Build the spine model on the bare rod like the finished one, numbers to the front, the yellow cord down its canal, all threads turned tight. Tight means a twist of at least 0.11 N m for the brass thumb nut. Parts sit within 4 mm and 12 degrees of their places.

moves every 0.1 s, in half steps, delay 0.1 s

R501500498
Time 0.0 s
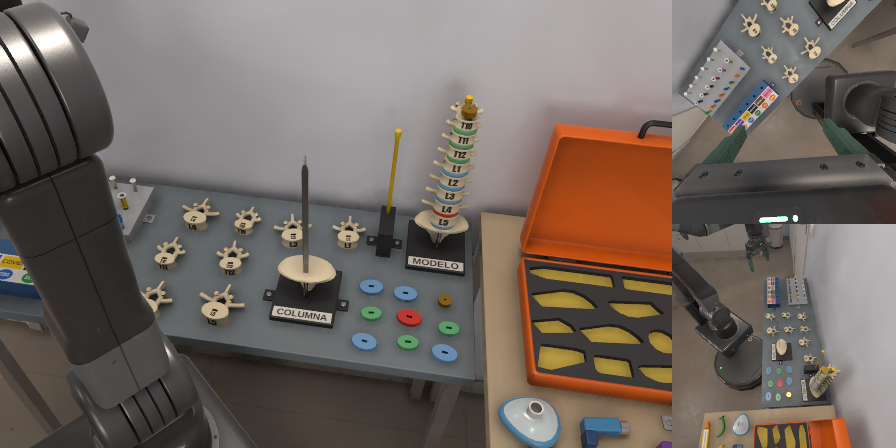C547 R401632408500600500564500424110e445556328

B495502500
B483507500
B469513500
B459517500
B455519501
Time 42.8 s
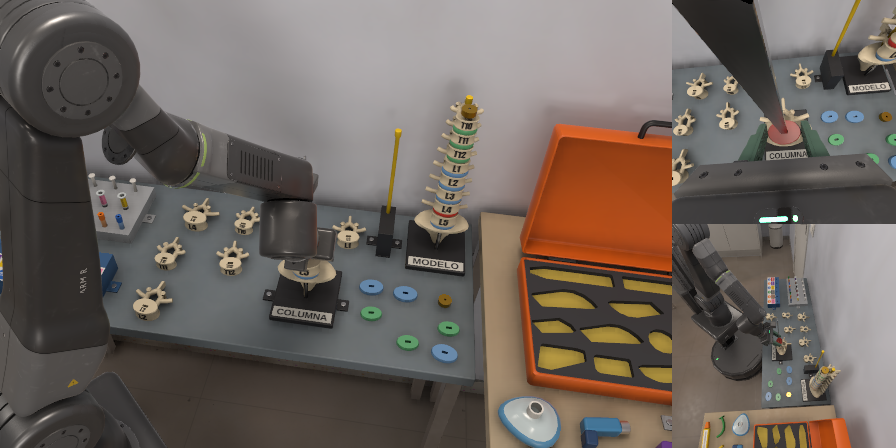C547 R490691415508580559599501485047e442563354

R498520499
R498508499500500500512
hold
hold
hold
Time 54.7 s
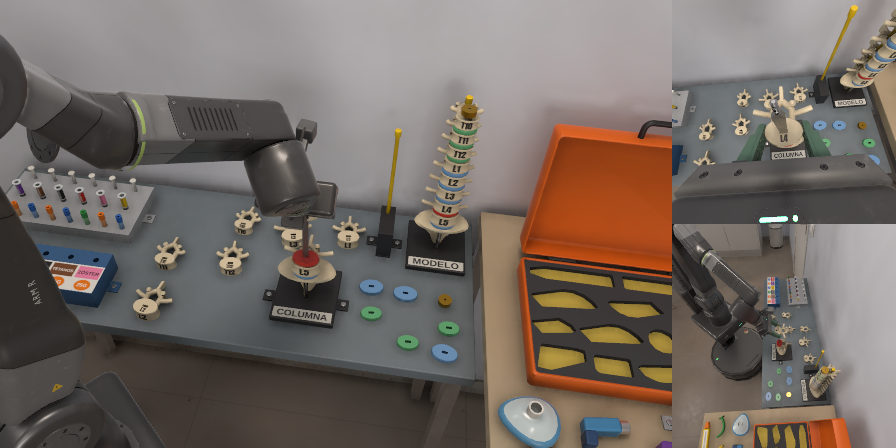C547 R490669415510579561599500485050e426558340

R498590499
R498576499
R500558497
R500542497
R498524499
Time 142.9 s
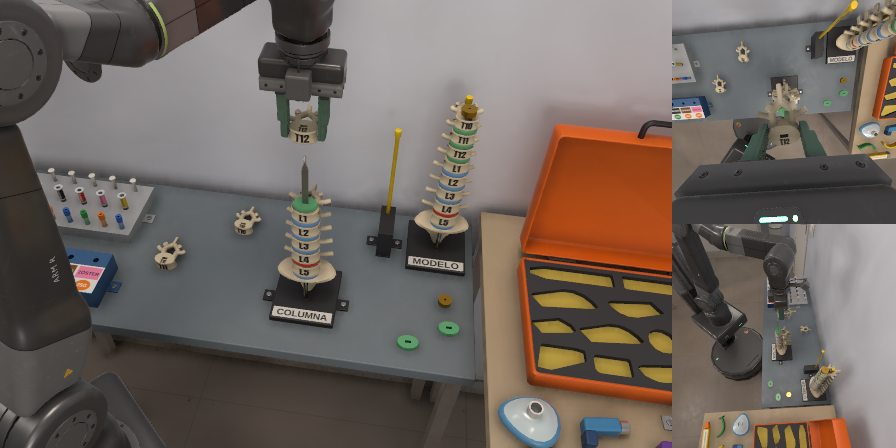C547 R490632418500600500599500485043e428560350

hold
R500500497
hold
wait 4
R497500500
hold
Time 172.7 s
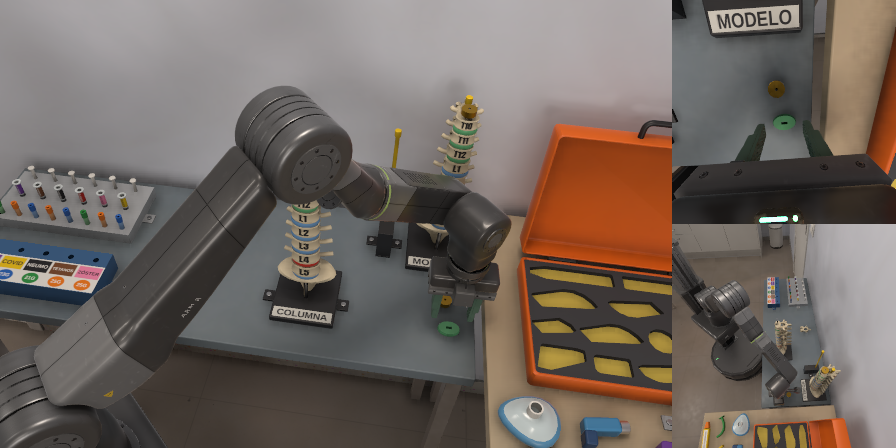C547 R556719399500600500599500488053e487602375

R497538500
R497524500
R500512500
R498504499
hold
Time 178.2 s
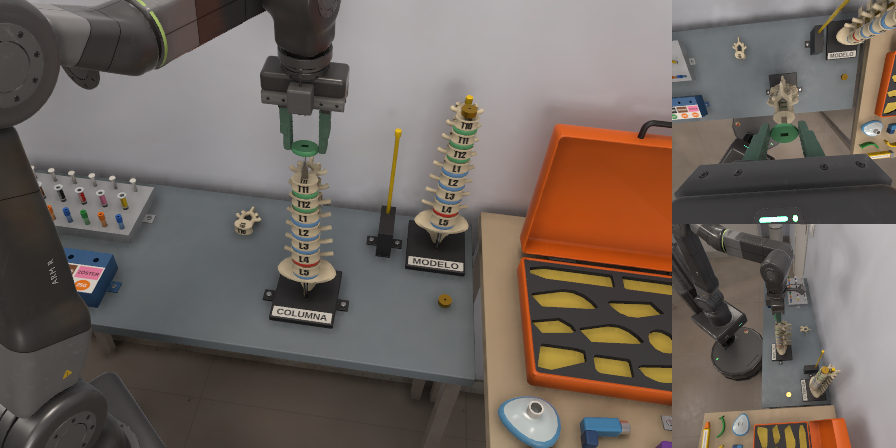C547 R490636415500600500599500485040e428559349

R500518497
R498522499
R498528499
R498534499
R498538499
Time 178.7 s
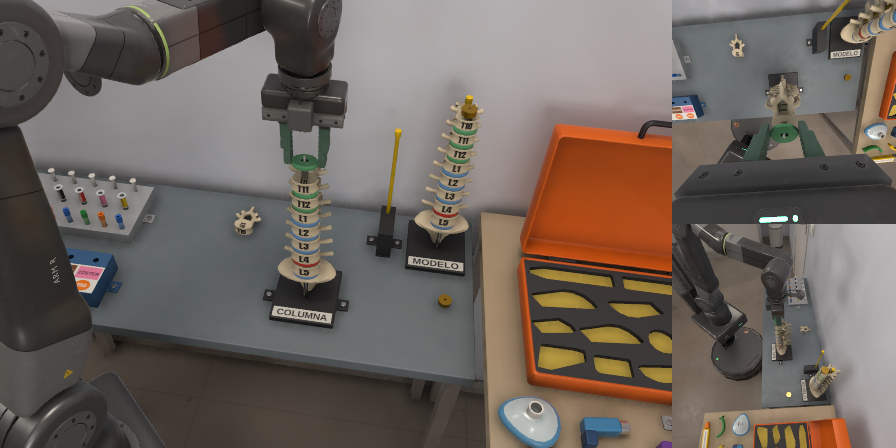C547 R490643415500600500599500485040e428560350

R500530497
R500518497500500500512
R498508499
R498502499
hold
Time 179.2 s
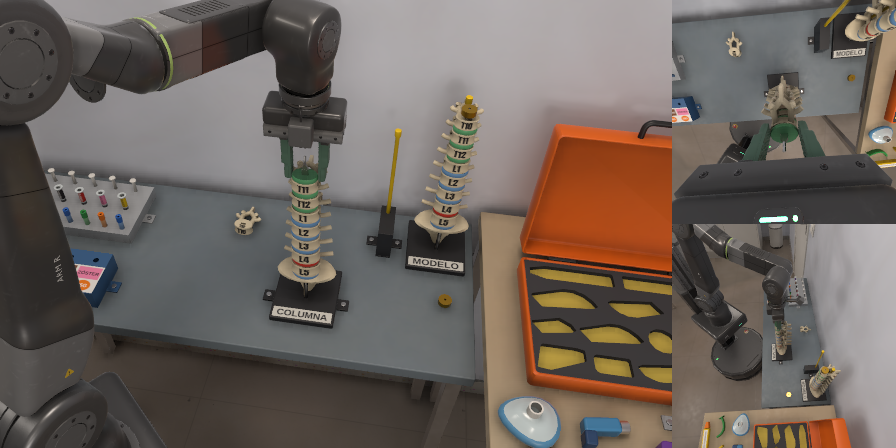C547 R490649415500600500599500485040e429560352

hold
hold
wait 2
R496494479
R492488461
R485486448501502498500
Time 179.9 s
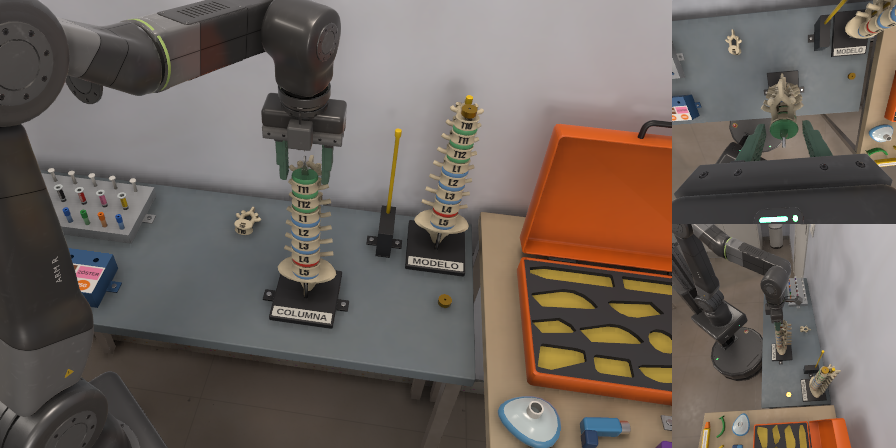C547 R489648412500600499599500485052e429560351

R475492448503502500500
R452514468504502498500
R432538493508504496500
R425554518508506496500
R429560534506506495500
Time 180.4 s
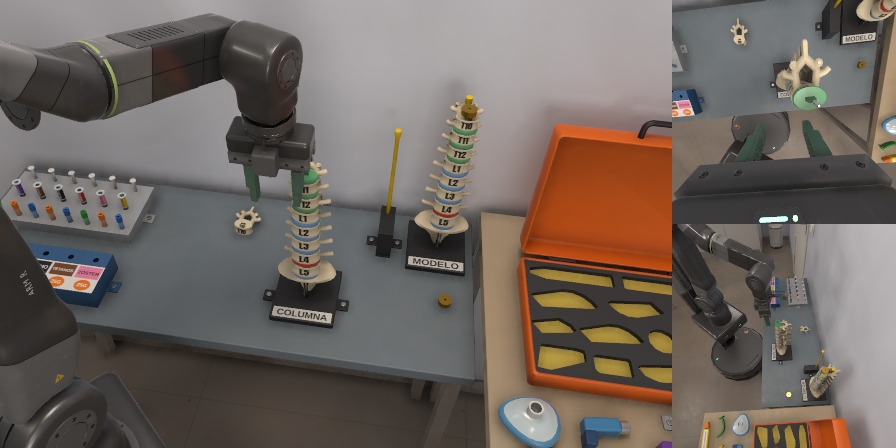C547 R477653405502600504598499482052e421557339

R438564548505506496500
R446566557504506498500
R458566564504504498500
R467568566504502498500
R476570567
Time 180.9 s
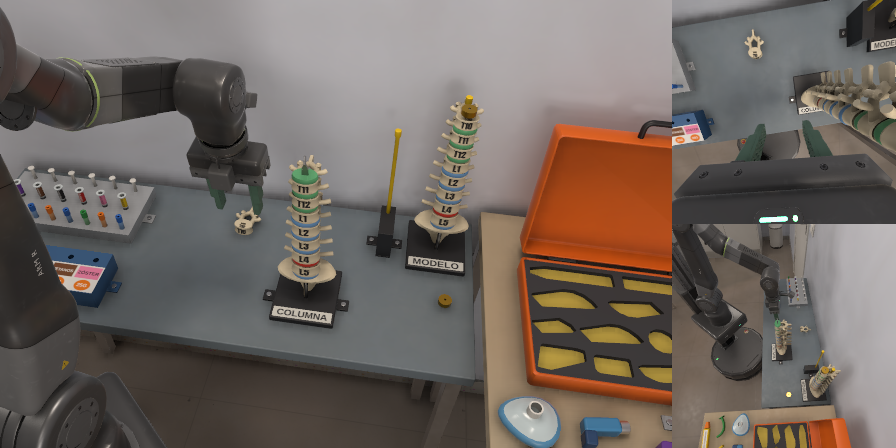C547 R462671420506600508597496477052e420558348

R482572569504500501500
R488574571
R490574568506500499500
R493576568507500500500
R494574566506500502500
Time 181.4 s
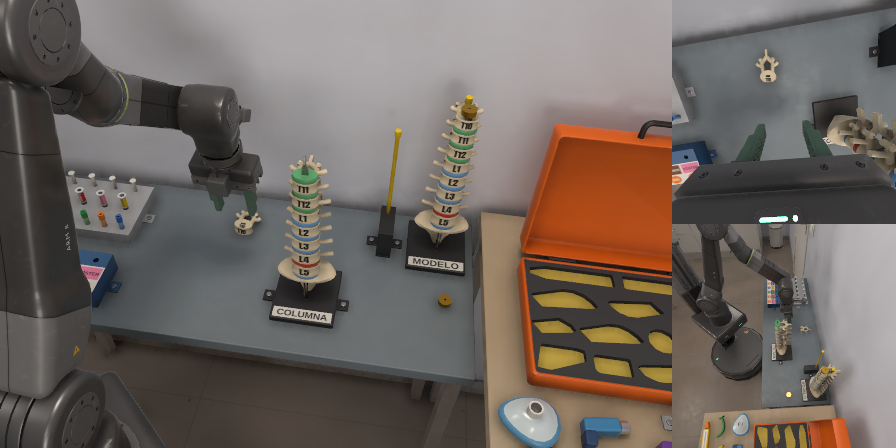C547 R457692439506599511597497477052e424566372

R497572566506500502500
R497568563506500502500
R498558552506498502500
R498548542
R500534530503500500500
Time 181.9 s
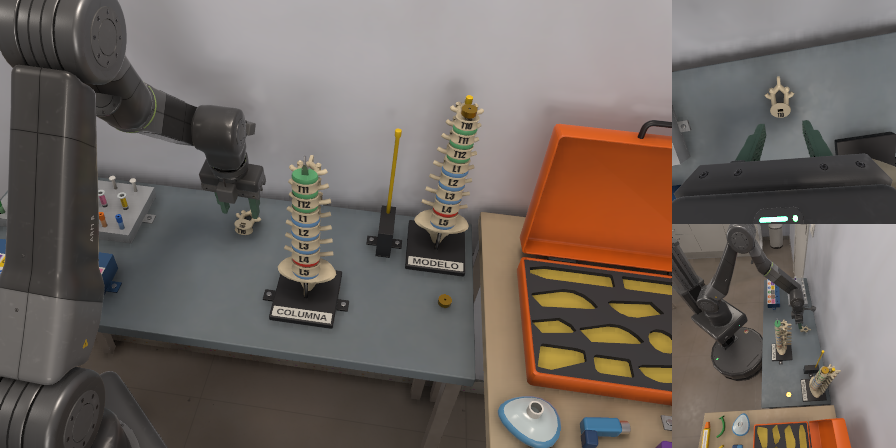C547 R456711456504599515597500477052e427580393

R500522520503500500500
R501510508
hold
hold
R500498497
hold
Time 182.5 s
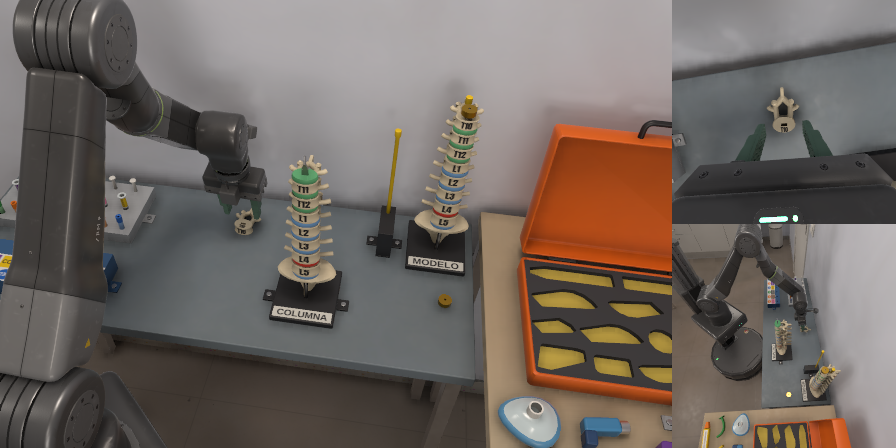C547 R456715460504599516597500477052e427585399

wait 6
R500520497502502501500
R500540497502504501500
R500544497500504500500
R498536499
R500524497
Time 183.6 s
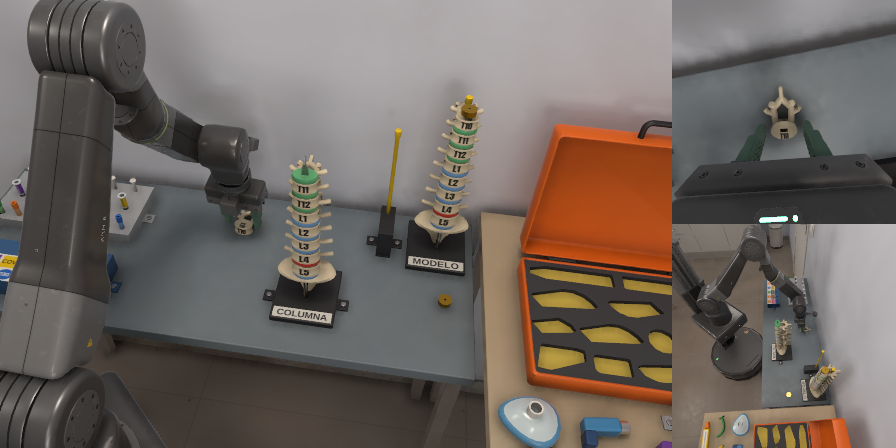C547 R456723460504599516597500475052e428589403

R500512497
hold
hold
R500498497500500500482
hold
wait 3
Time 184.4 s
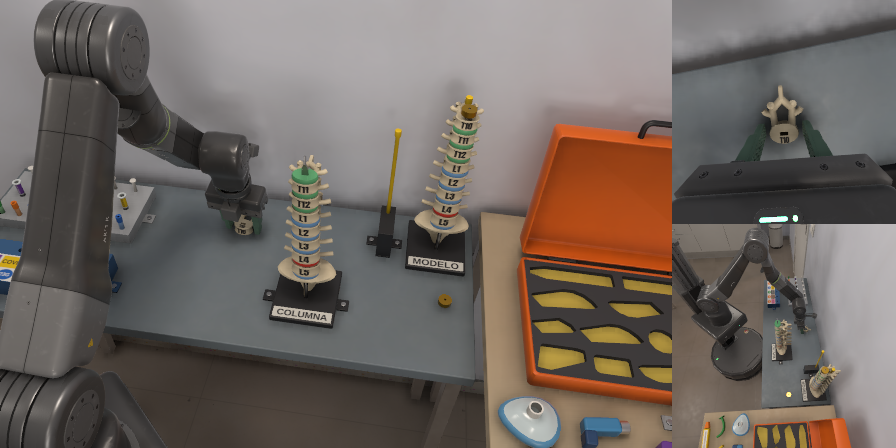C547 R456726460504599516597500475052e428591405

hold
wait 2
R501480498
R501458498
R507434490
R515418481500498500500
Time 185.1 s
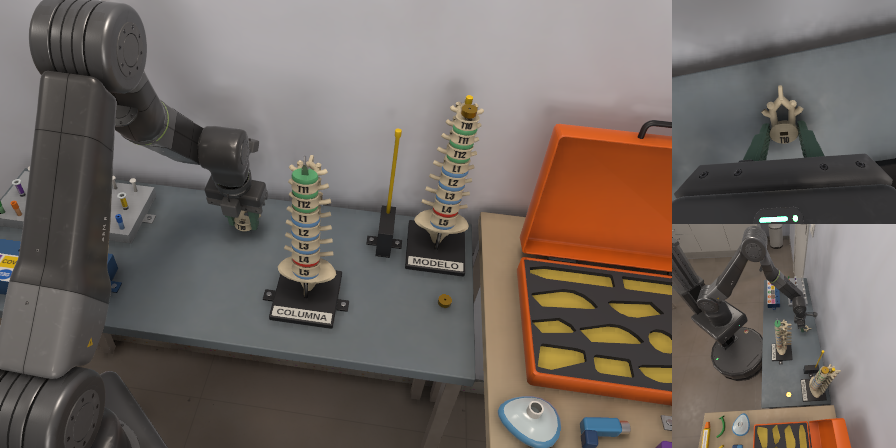C547 R456722460504599516597500475039e428589403

R521408473
R524404468500498500500
R526404467500496500500
R527406468
R527406468500498500500
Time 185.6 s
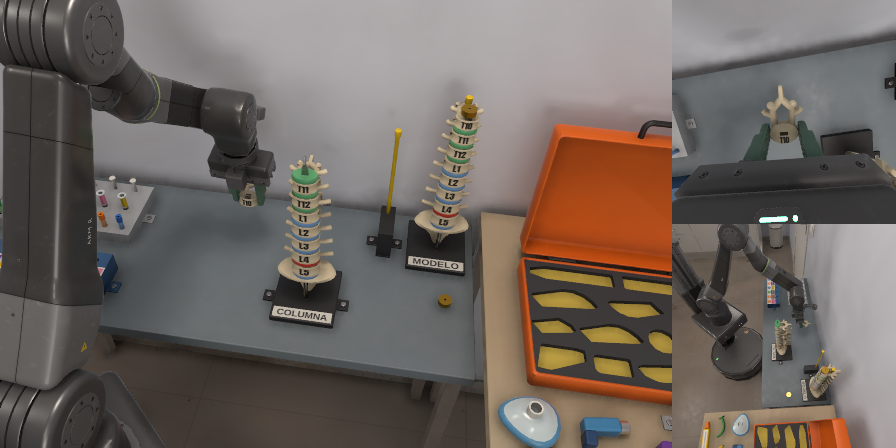C547 R462697453504599517597500477039e428574385

R528406466500496500500
R528406466
R530406465498498499500
R529408462498498499500
R530410460500498500500
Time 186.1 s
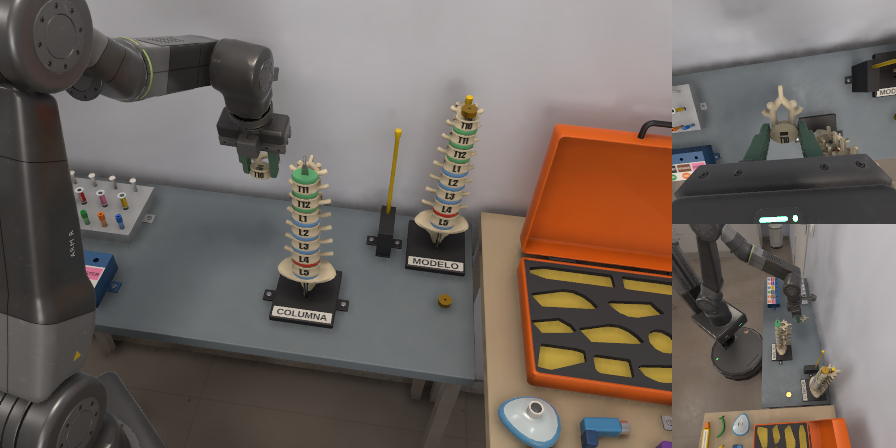C547 R470671445503599517598500480039e427565367

R533412457500498500500
R533414454
R535418451498498499500
R537420445
R537430442500498500500
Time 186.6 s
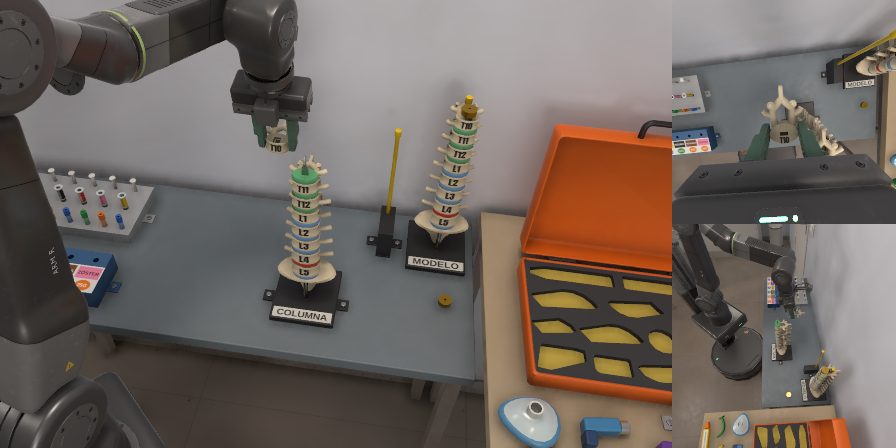C547 R479647433503599517598500482039e425560352

R534440443
R529456449500498500500
R524470455
R516480467500498500500
R510488477
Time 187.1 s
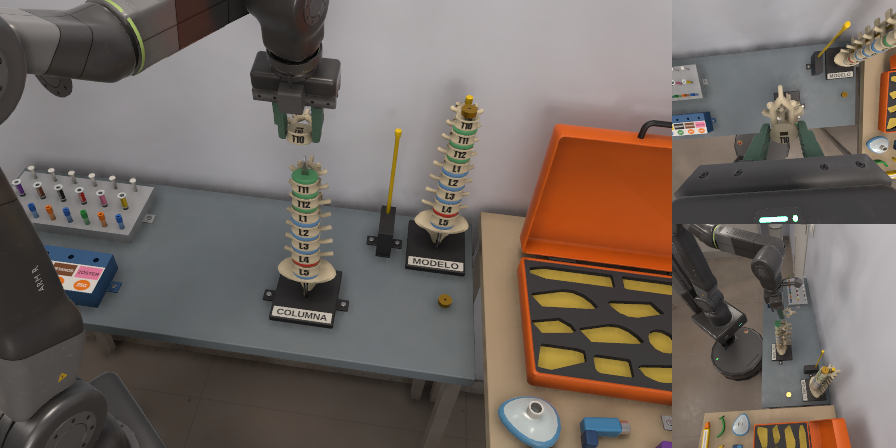C547 R489633419503599517599500484039e424558343

R504494488
hold
hold
R500500500
hold
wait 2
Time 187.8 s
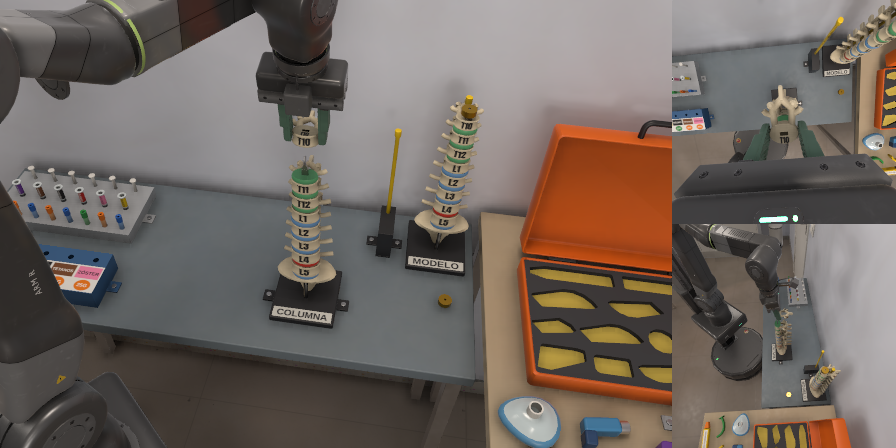C547 R490631416503599517599500484039e423557342

R498510493506498499500
R497522490511498499500
R497524490508498499500
R498520496
R500520497501500498500
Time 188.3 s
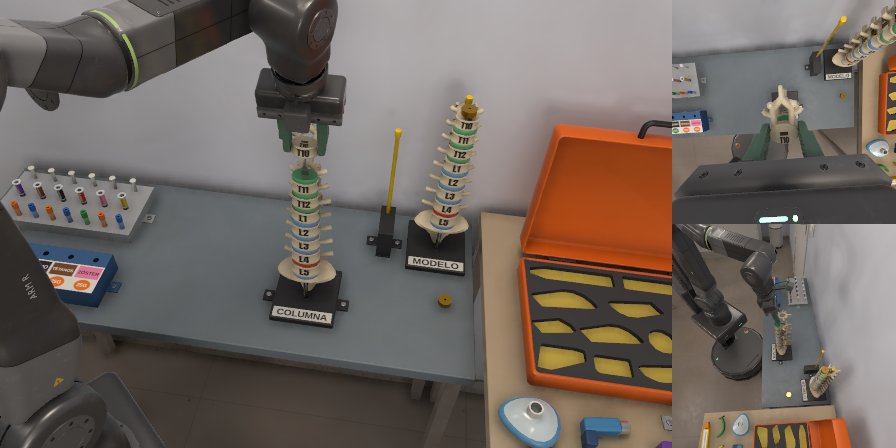C547 R490636414503597522599500486039e422557339

R500522497
R498528499
R498534499
R500530497
R500522497500500500512
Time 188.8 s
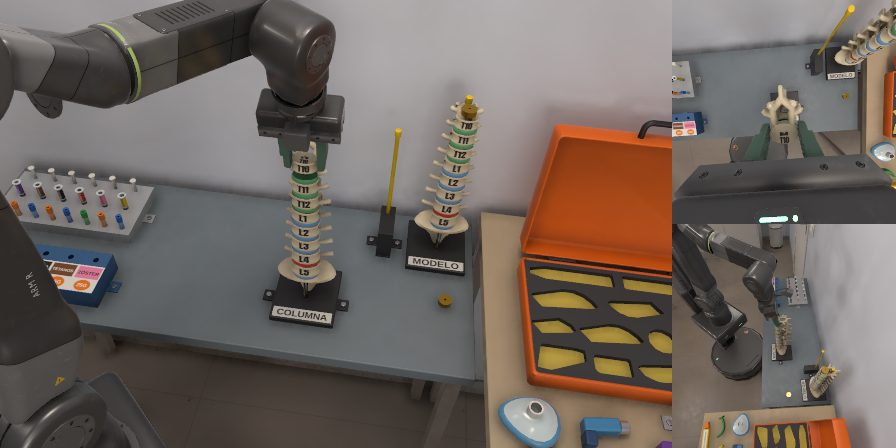C547 R490643414504597523599500486039e423557340

R500510497
hold
hold
hold
hold
hold
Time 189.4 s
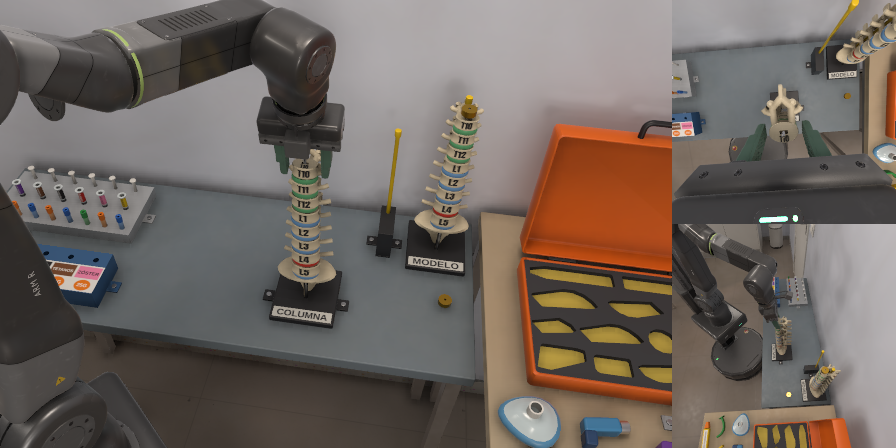C547 R490646414504597523599500486051e424557341

hold
R496494482
R494490462
R496490449
R505498448499496502500
R528526461496488502500
R554554479494482501488
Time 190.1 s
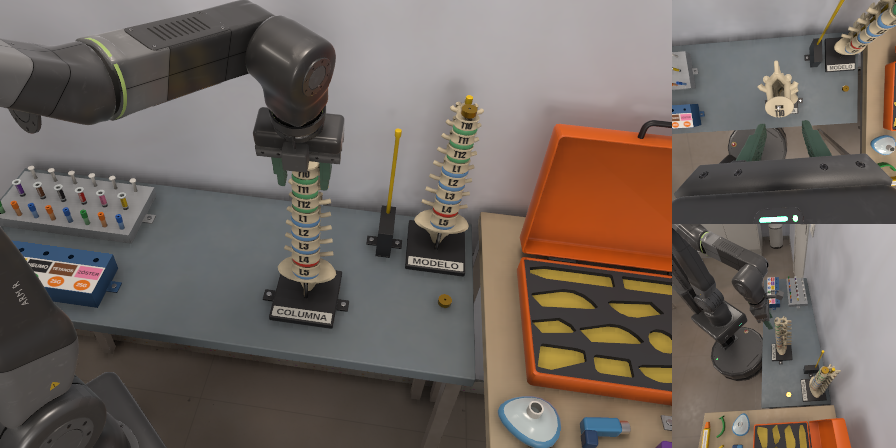C547 R490644404503597523599500487051e420557336

R569572492492478501500
R571574496490478500500
R570574501493480500500
R569574502494480498500
R568574504494482498500
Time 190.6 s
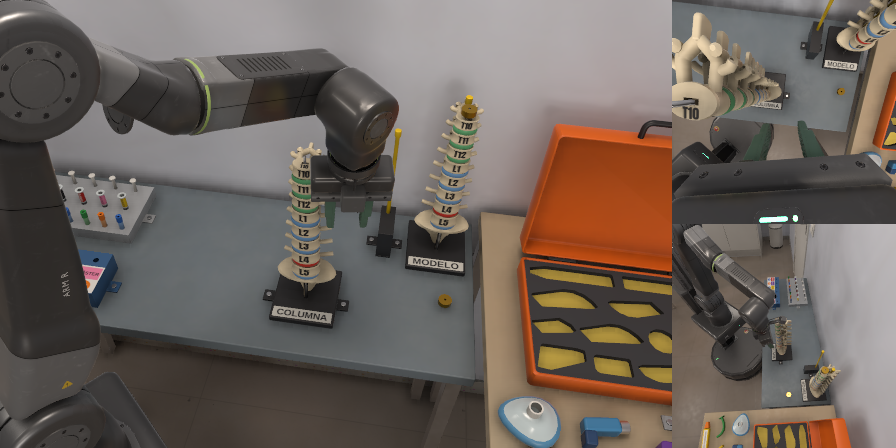C547 R507663402498599516600501506039e438561350

R567574508494484498500
R567574511494488495500
R567574514494490495500
R566572516495490496500
R565572517495492496500
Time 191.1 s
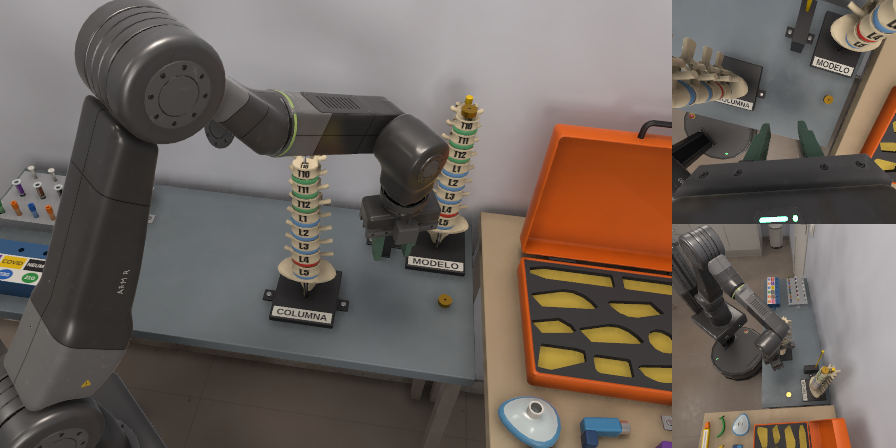C547 R527684405498600509598500521039e459574364

R565572517495492496500
R565572517494492498500
R563570516494492498500
R559564512494492498500
R548552509494494498500
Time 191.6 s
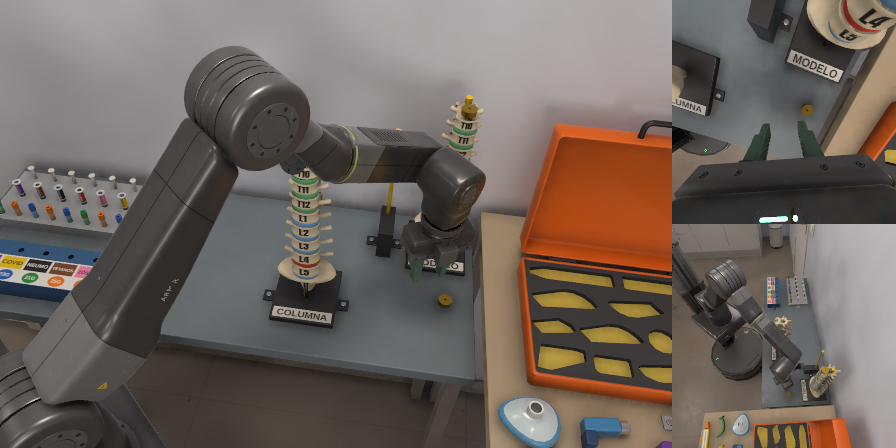C547 R545704410499600504596500529039e477592376

R540542508497496498500
R529530505498496499500
R519518502498498499500
R507508500
hold
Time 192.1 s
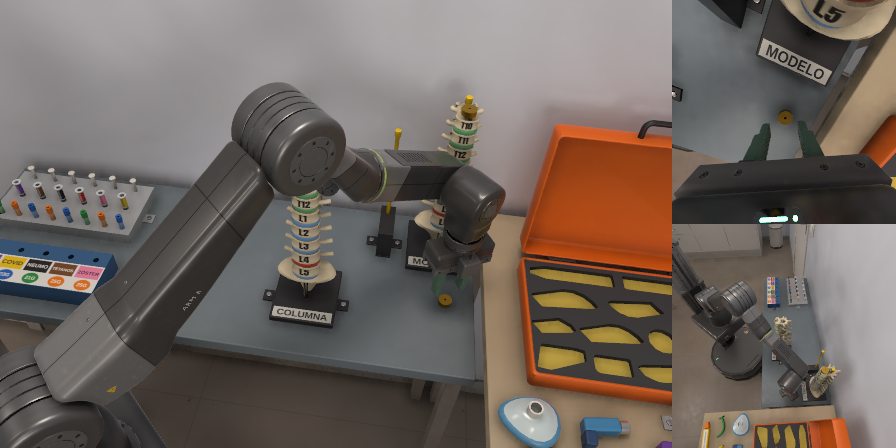C547 R556715412500600500594500533039e486604381

hold
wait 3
R499498502
hold
R497498500
hold
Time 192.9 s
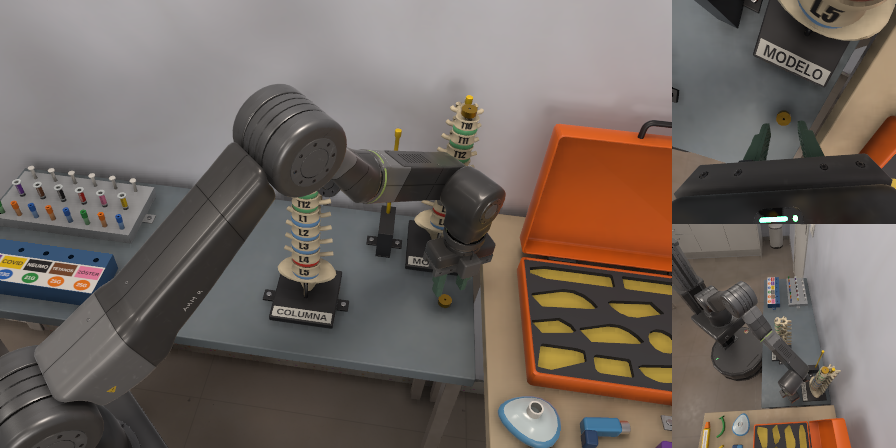C547 R556716413500600500594500533039e486605381

hold
hold
R498520499
R498540499
R498546499
R497536500
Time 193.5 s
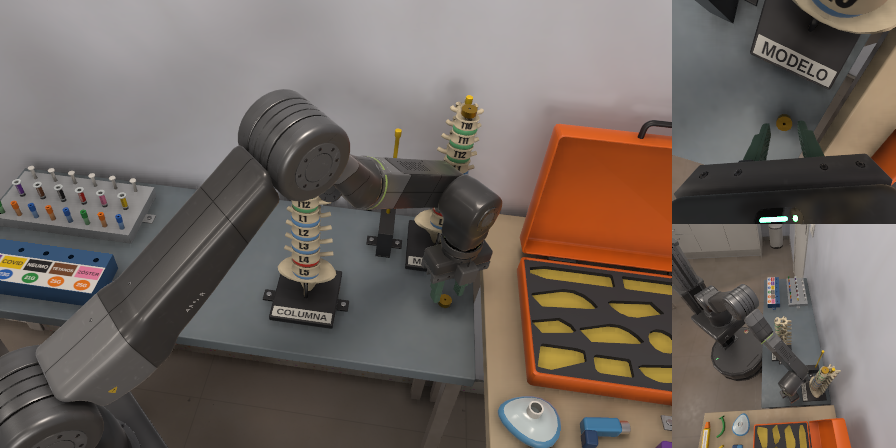C547 R556722413500600500594500533039e487607382

R497524500
R498514499
hold
hold
R500498500500498500481
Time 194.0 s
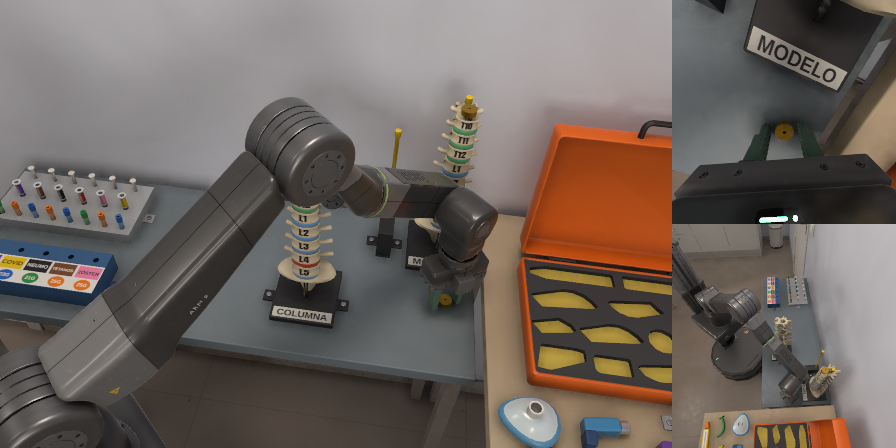C547 R556727413500600500594500533039e489611383

hold
hold
hold
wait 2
R497480500
R496458499500498500500
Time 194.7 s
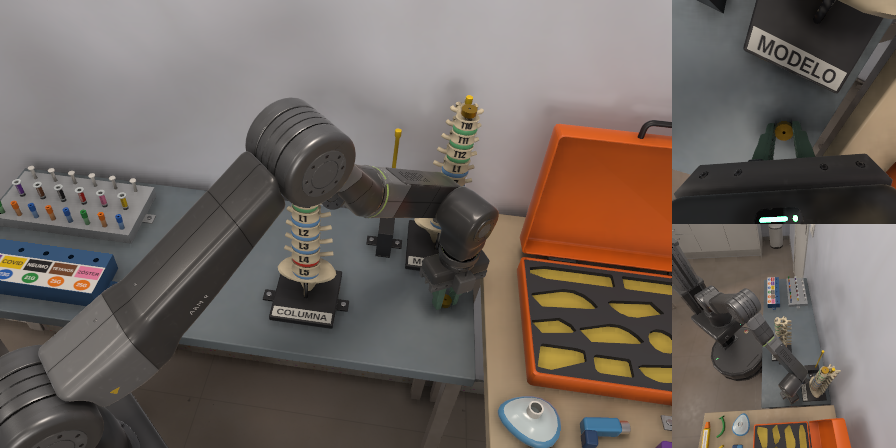C547 R556727413500600500594500534024e489611383

R486432499498486499500
R476416499498472499500
R466408499498460499500
R461408498497454500500
R458408498496450499500
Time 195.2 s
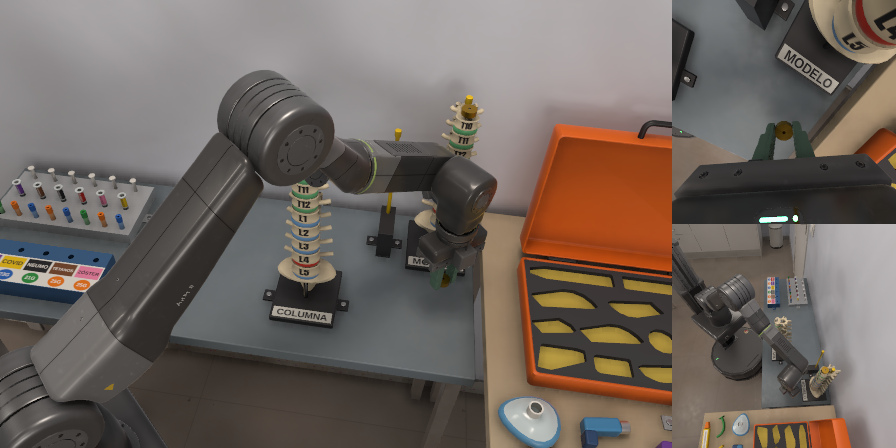C547 R551708413501600499586499551024e481598379

R458408498497450498500
R457408497498450499500
R455408496500450500500
R455408496500450500500
R454408495499452502500
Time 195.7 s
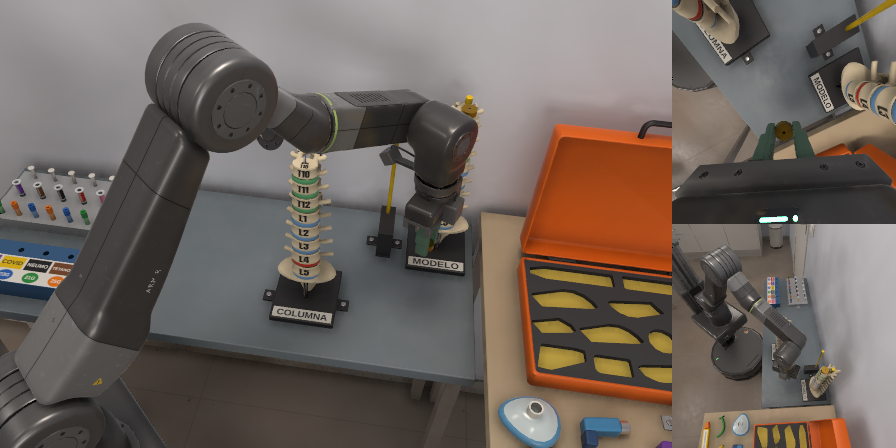C547 R540683412503600498552500585024e466581373

R452408496499452502500
R452410496499450502500
R448412495498450503500
R442416496498452503500
R436424498499450502500
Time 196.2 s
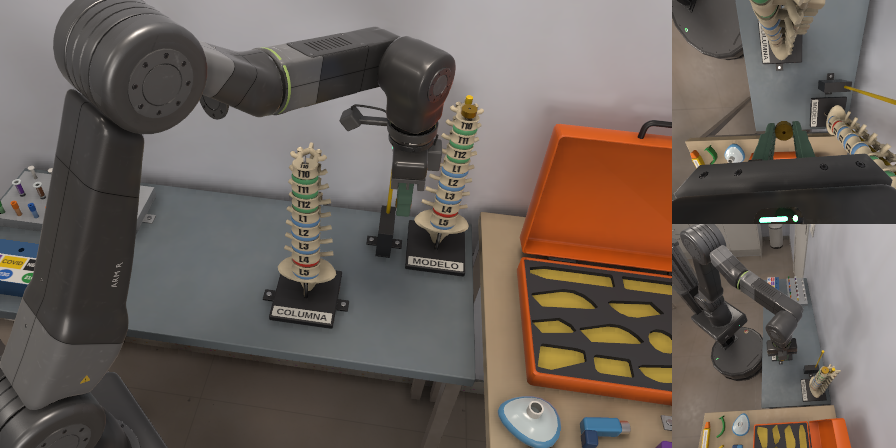C547 R527658411503600499507501600024e451570364

R430432499500450503500
R425440503500450503500
R422446503500450503500
R422452503500454503500
R422460503502456501500
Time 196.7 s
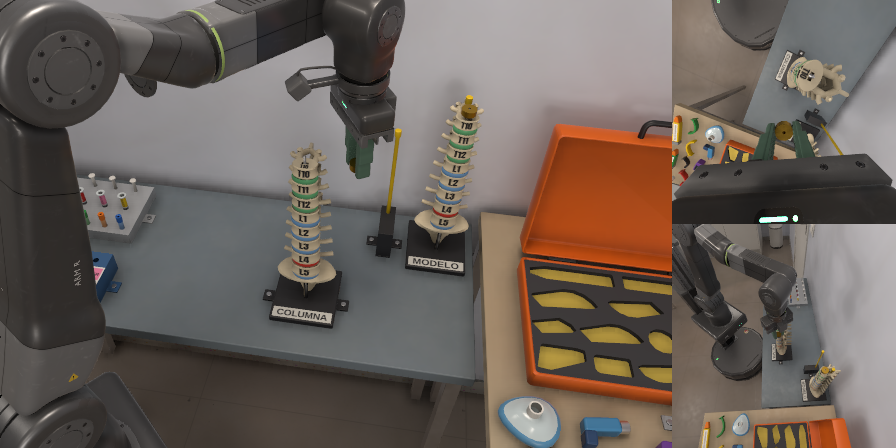C547 R507640411501600499459501591024e436562354

R432468503502462501500
R445474503500470503500
R459482501500478503500
R472490501499486502500
R484494501500492500500
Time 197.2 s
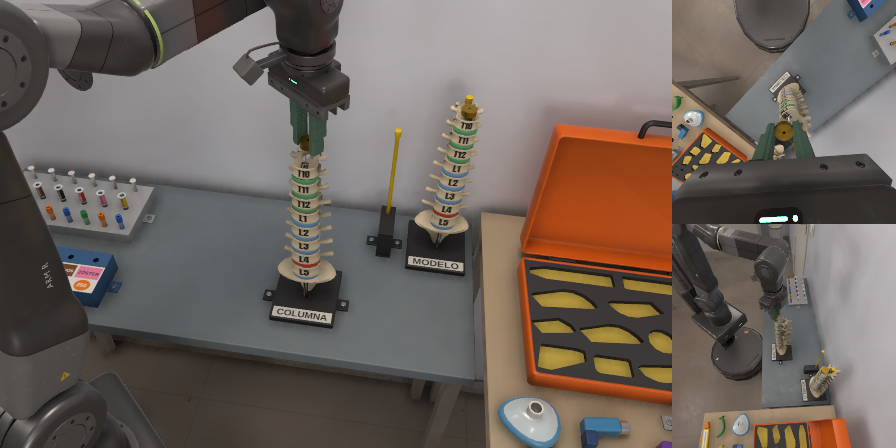C547 R490632412500600500432500573024e426559346

hold
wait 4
R500500497
hold
hold
hold
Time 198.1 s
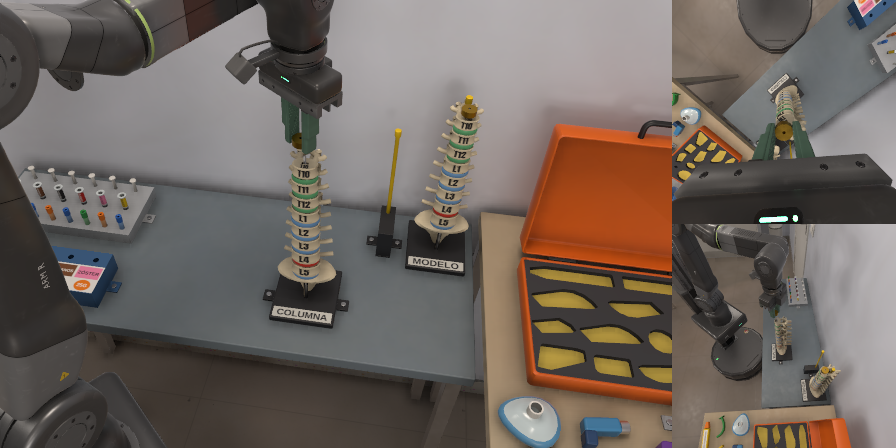C547 R488631412500600500429500571024e425558346

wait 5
R503510502
R505518506
R505520506
R505516504
R502512501
R500508500
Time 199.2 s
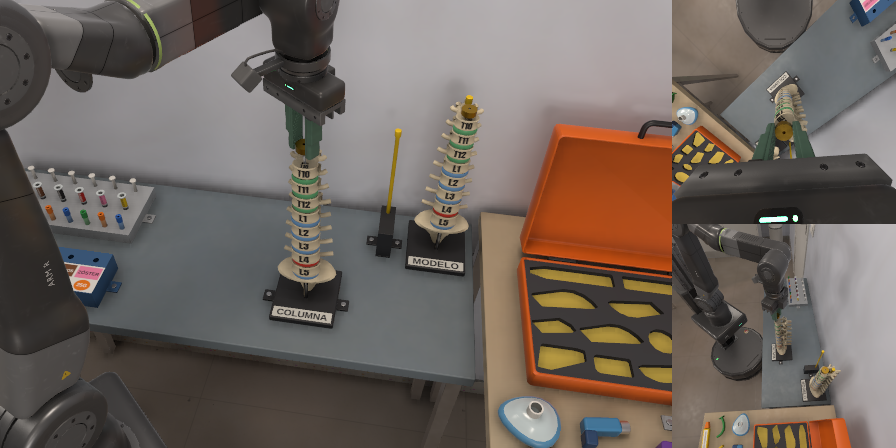C547 R490636414500600500429500571024e427559348

R498506499
R498508499
R498510499
R500510497
R500510497
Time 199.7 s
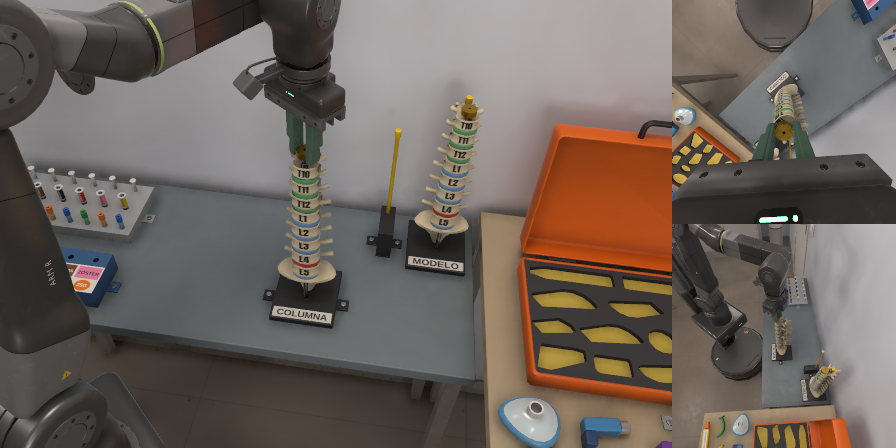C547 R490638414500600500429500571024e427559348

R498508499
R498504499
hold
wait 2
R500502500500508500500
R500502500500548500500
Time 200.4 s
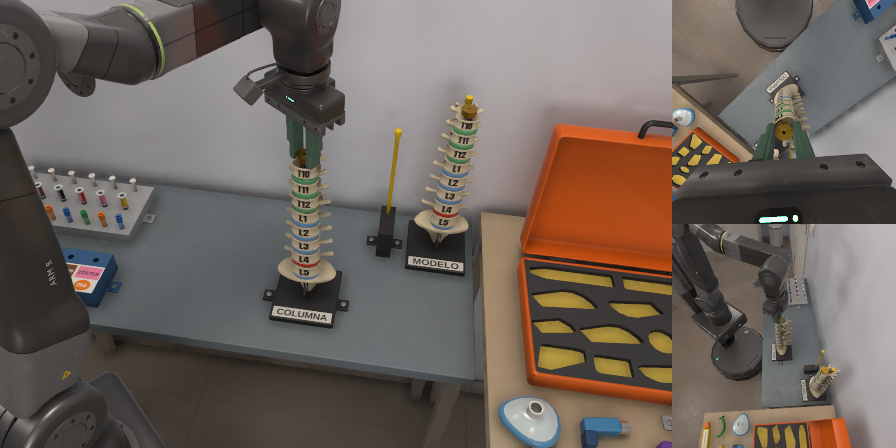C547 R490640414500600500430500571024e427559349

R500502500500588500500
R500502500500606500500
R500502500500610500500
R500502500500610500500
R500502500500610500500
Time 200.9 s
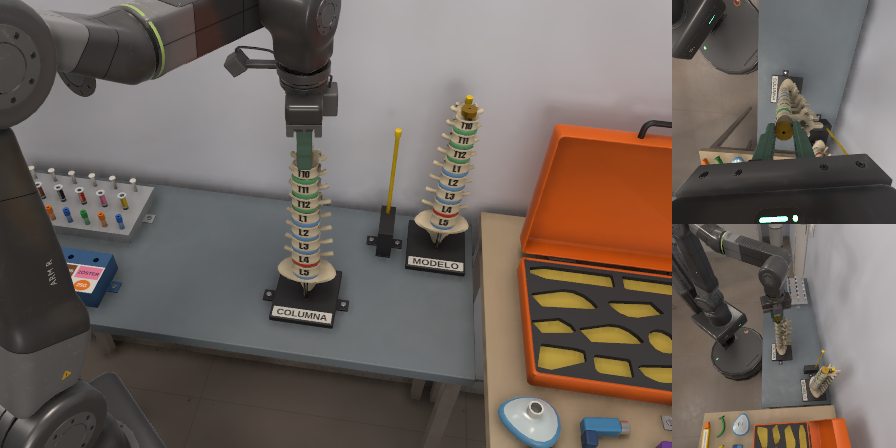C547 R490640414500600500508500600024e428559349

R500502500500610500500
R501502498500610500500
R501502498500612500500
R501502498500612500500
R498502499500610500500
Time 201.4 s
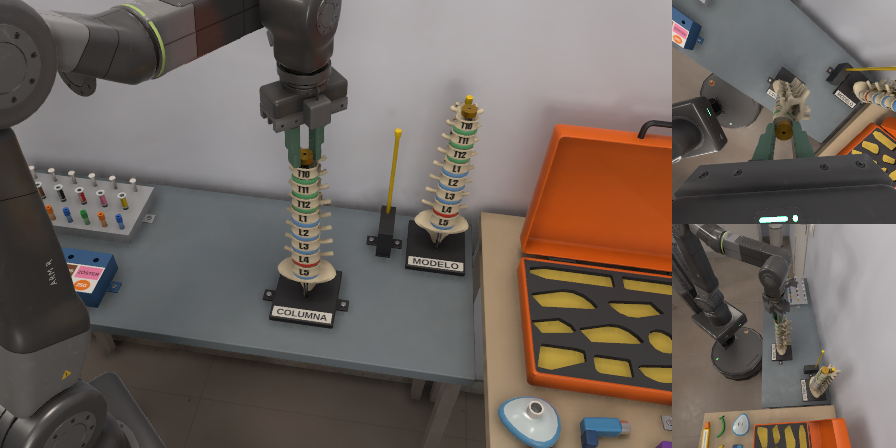C547 R490640414500600500590500543024e428559349

R498502499500610500500
R498502499500610500500
R500502497500610500500
R498502499500612500500
R498502499500612500500
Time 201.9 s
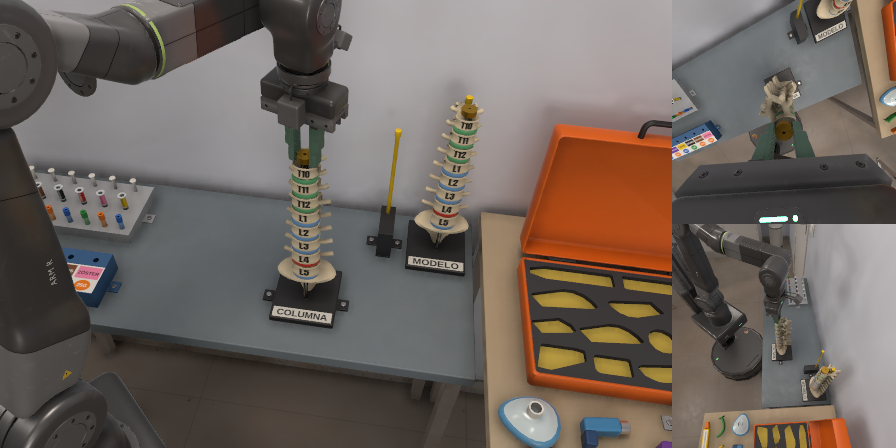C547 R490640414500600500582500443024e428559349

R498502499500610500500
R498502499500610500500
R498502499500610500500
R498502499500610500500
R498502499500610500500
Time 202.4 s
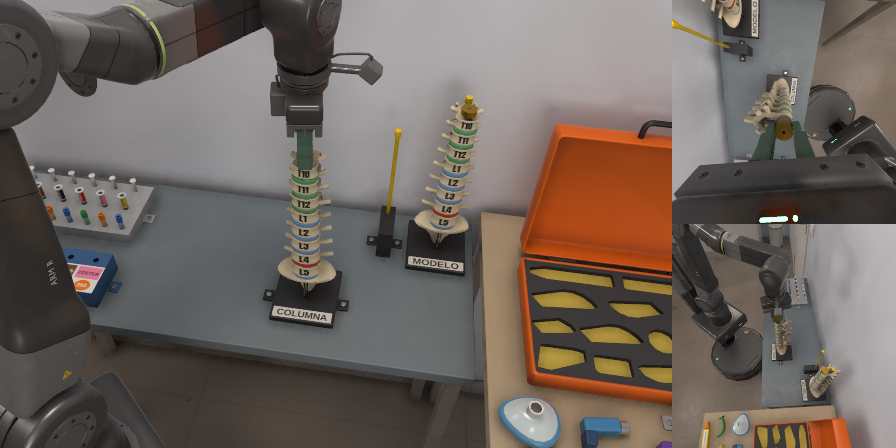C547 R490640414500600500492500400024e428559349

R498502499500612500500
R498502499500612500500
R500502500500610500500
R500502500500610500500
R500500500501610498500
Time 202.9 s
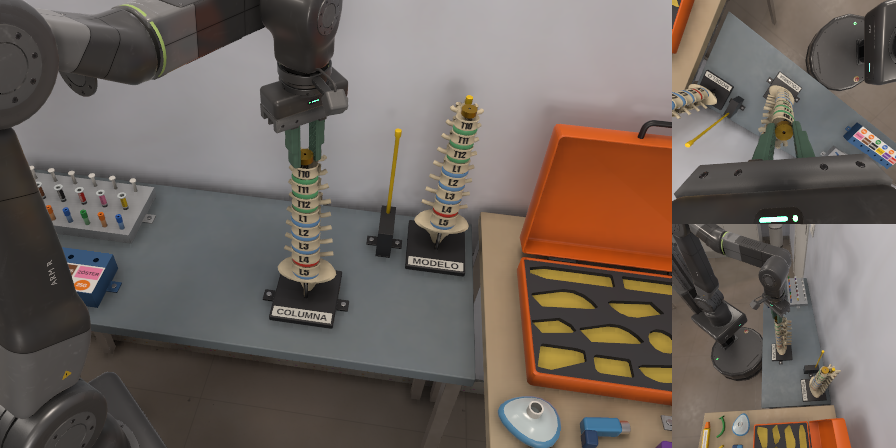C547 R490640414500600500410499457024e428559349

R500500500501610498500
R500500500500604500500
R500500500500564500500
hold
hold
